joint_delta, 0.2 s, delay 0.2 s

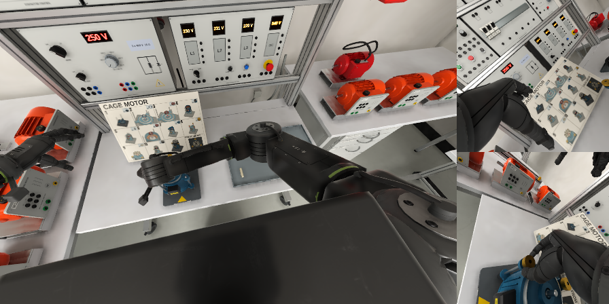R joints 59 -4 -94 95 29 -68 56, 358 215 180, -1 0 -100, 64 76 0, 13, tips 13 22 105, 13 57 105, 6 38 58, -9 34 52, -18 33 47. L joints -27 51 39 123 84 -54 -22, 430 382 337, 38 -18 -91, -82 38 -42, 81, tips 13 10 103, 18 -89 104, 3 -90 105, -11 -90 102, -24 -88 86. Torso joints 797. Base. Camera 118 -11 721, 49 -10 -87, -20 -98 0

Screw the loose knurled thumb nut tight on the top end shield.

R500500500500500500500497t485504500i514497500m500500499r500500500l500500500 L500500499500500500500500 B500500500
